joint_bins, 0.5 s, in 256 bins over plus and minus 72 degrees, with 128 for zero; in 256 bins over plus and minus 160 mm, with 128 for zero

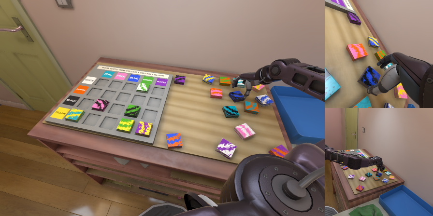R joints 83 105 -97 87 94 -40 -3, 344 -592 936, 0 0 -100, 96 -28 0, 61, tips 13 2 104, 20 76 105, 5 76 105, -8 34 55, -18 33 50. Torso joints 661. Base. Head -31 50. Camera 116 -44 1378, 56 -33 -76, -52 -86 0

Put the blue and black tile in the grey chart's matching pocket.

126 127 123 127 130 134 127 194 128 128 128 128 128 128 128 128 128 128 128 128 128 128 128 128 128 128 128 128 128
